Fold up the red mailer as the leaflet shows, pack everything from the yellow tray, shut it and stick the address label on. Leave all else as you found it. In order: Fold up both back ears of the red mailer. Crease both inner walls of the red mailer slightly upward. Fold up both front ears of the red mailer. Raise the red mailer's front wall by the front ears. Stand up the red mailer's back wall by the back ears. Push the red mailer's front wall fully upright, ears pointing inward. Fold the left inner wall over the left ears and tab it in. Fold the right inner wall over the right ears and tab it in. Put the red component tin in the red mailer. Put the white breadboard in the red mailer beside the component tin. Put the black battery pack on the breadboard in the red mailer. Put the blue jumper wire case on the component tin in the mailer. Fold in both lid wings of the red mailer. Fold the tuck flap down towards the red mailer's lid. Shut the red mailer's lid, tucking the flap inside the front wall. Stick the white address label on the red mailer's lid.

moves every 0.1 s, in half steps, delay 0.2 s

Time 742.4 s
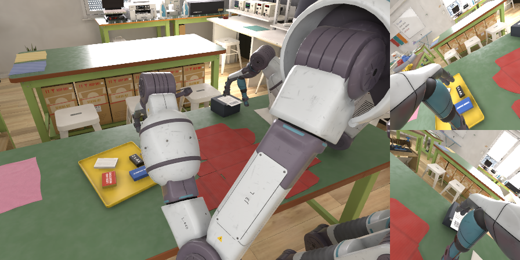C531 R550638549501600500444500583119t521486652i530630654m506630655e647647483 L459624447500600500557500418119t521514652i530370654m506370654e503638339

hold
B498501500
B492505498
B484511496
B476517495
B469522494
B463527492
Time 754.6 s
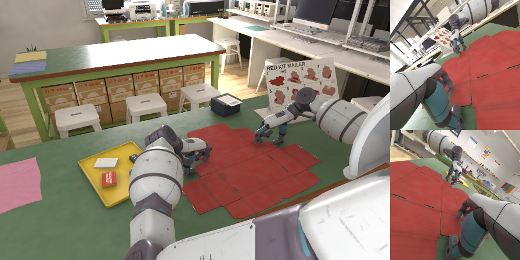C531 R578669496479598497403479487031t524521635i525592635m508554593e670630411 L500668459514598516434521428031t522478636i525409635m508446593e476623323

R470462484t502506497 L532460512t503494496
R464468482t503506497 L537468516t504494496
R459478479t504506497 L541480521
R455488478e478514491 L543490521
R451500477t503502500 L547500523t503500501
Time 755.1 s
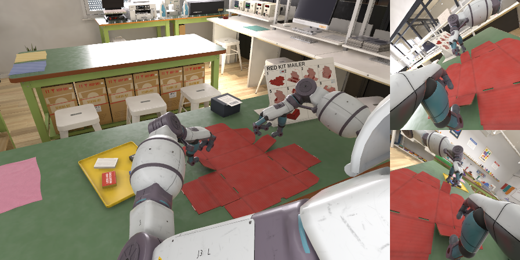C531 R574657494479598497403479486029t523523633i525592635m508554593e670628413 L504656461514598516434522428028t522475632i525409635m508446593e475621326

R448510473t502500502 L552510527
R448522473499502508500t501498503 L554522527506498496500e525516514
R448532473498500516500t500496504 L553532525511498489500t502504504
R458540477497500525500t499493505 L545540522517500483500t500507506
R462524481498500533500t499496504 L538524519526500478500t499504504
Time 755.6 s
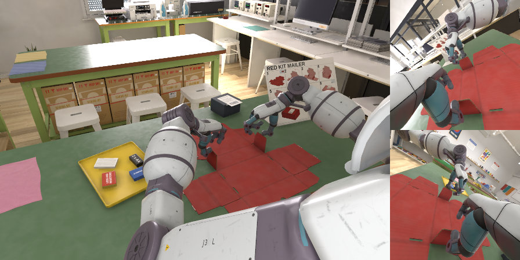C531 R562654487477597497404477487021t526532629i525592635m508554593e664631411 L516653467516597517434523428021t526469628i525409635m508446593e479621332

R475532482497502535500t499497503 L531530510529500475500t499503503
R484532487496502531500t499498502 L519532505524498477500t499502501
R511492504500500506500 L489494496504498495500t499501500
R539446522502500479500t499499500 L460448482485500516500
R557418529504500467500t499500499 L443418471477500525500
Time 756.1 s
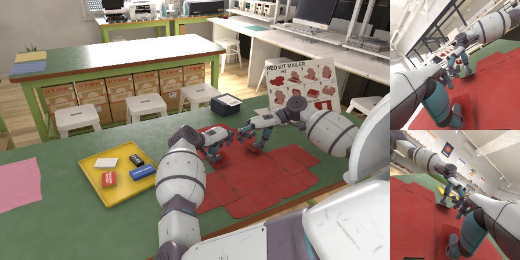C531 R553662482453588494413453488029t525524635i525592635m508554593e659639401 L525661472533588535441548435029t525477635i525409635m508446593e490632327

R563428520504498467500t500501498 L446430457473502524500t500499499
R575446510503494475500 L447446445481506516500
R585464501501488486500t500501499 L448466430488514508500t500499499
R598490491501482492500 L450490414494518504500
R605504483500478496500 L452504404497520503500
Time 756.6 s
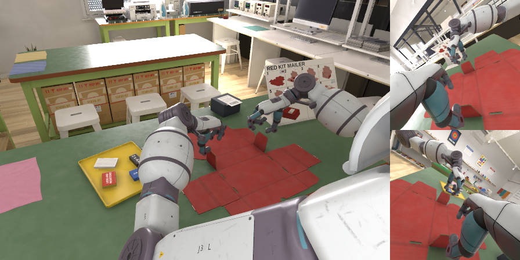C531 R568647488474596497405474485029t524524634i525592635m508554593e670629412 L513646463518596520434526430029t525476634i525409635m508446593e474620326

R609522480499478497500 L453522400497522501500
R604532481498478499500 L456532403498522499500
R597550482498480499500 L460548411496522499500
R590562484498480499500 L461562418496520499500
R581570485498482499500 L465568426498518499500
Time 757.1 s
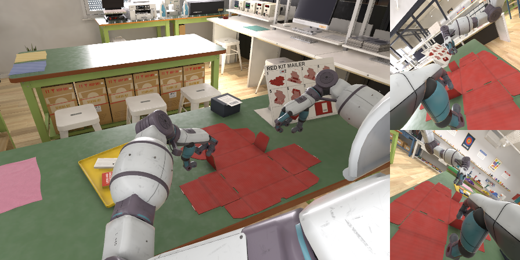C531 R595648484479597494408478468028t524524633i525592635m508554593e687625409 L500648438517597515422523442028t525476634i525409635m508446593e465617308

R570566487498484499500 L470566434498516499500
R547548490499490497500 L481546456498512499500e495498474
R523524496499494497500 L489526479498506499500
R507510498
hold
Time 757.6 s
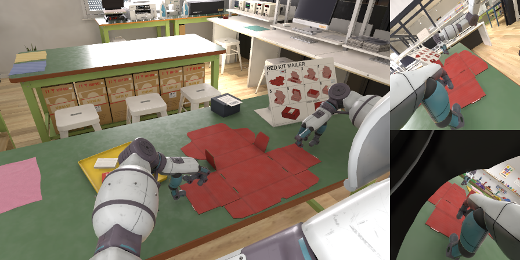C531 R615663480480597490413477456028t524524633i525592635m508554593e696625404 L492663420520597511414523454028t525476634i525409635m508446593e463618295

R500502500500500500500
hold
R498502499 L500502500
R497512497 L502512501
R495524496 L503524503500502500500
R493530495 L505530504
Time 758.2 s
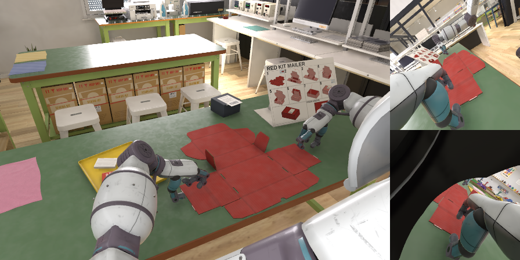C531 R616665480480597490414478455028t524524633i525592635m508554593e696625404 L492664419520597510414522454028t525476634i525409635m508446593e463617295

R491526494 L505526504
R490516492 L509516506
R487510490 L512508507
R484510492 L516508508
R483506493 L516504508
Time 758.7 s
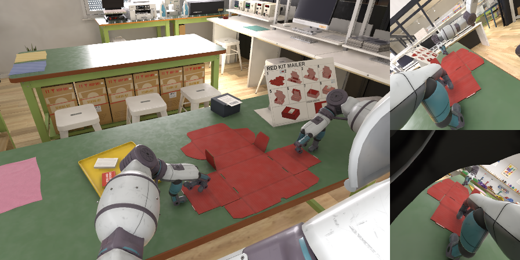C531 R614669479481598490413478455028t524525633i525592635m508554593e695626403 L493669420520598510413522455028t525476633i525409635m508446593e465619296

R486488492 L516486508t499500501
R484468492 L516468508
R478454489t500503499 L520454510t499497499
R473452487t499505498e491502501 L528452511t499495497
R468460483499500502500t499506497 L535458516t499493497
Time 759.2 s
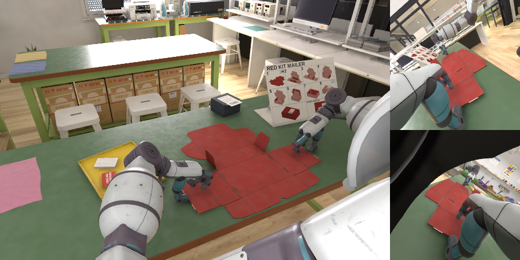C531 R611667477481598490413479455032t525521635i525592635m508554593e695626403 L496666422519598510413521455032t525479636i525409635m508446593e465619298

R463468479t499507497 L538466517t499493496
R469478481t499507497 L535476514t499493497
R480488486t500506498 L526486506t500494498
R507494494 L504492489
R530494495t501502501 L488492471t501498501
